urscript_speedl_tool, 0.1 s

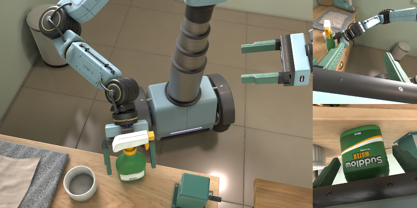R -37 753 298, 13 64 -76, 98 0 18, 110. L 226 484 442, -93 34 15, 17 1 99, 83. Camera 807, 3 83 56, 100 -4 0

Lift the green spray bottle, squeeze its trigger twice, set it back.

speedl(in_tool([0.002, 0.001, -0.032, 0.00, 0.00, 0.00]), a=5) # right
rq_move(1) # right
speedl(in_tool([0.000, 0.000, 0.000, 0.00, 0.00, 0.00]), a=5) # left
rq_move(63) # left
